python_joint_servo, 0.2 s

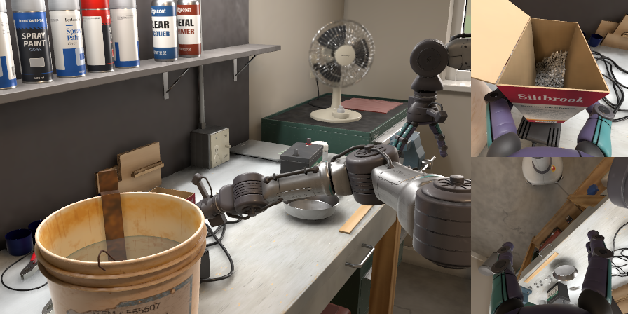R joints 137 -7 58 69 -32 -82 -33, 323 45 274, 0 0 -100, 0 100 0, 83, tips 0 -50 96, 8 49 97, -8 49 97. L joints 86 -11 -76 77 138 -15 39, 458 472 134, 53 73 -43, 81 -59 0, 59, tips 0 36 96, 8 -35 97, -8 -35 97. Torso joints 410. Camera -456 545 548, 93 -19 -30, -21 -98 -1
right.servo_j([2.397, -0.121, 1.012, 1.200, -0.562, -1.429, -0.579])
right.gripper.move(0.083)
right.move_thumb(0.000, -0.050, 0.096)
right.move_index(0.008, 0.049, 0.097)
right.move_middle(-0.008, 0.049, 0.097)
left.servo_j([1.495, -0.199, -1.326, 1.348, 2.407, -0.268, 0.672])
left.gripper.move(0.059)
left.move_thumb(0.000, 0.036, 0.096)
left.move_index(0.008, -0.035, 0.097)
left.move_middle(-0.008, -0.035, 0.097)
torso.move(0.410)

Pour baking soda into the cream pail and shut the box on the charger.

left.servo_j([1.499, -0.212, -1.342, 1.370, 2.396, -0.277, 0.656])
left.gripper.move(0.063)
left.move_thumb(0.000, 0.038, 0.096)
left.move_index(0.008, -0.038, 0.097)
left.move_middle(-0.008, -0.038, 0.097)
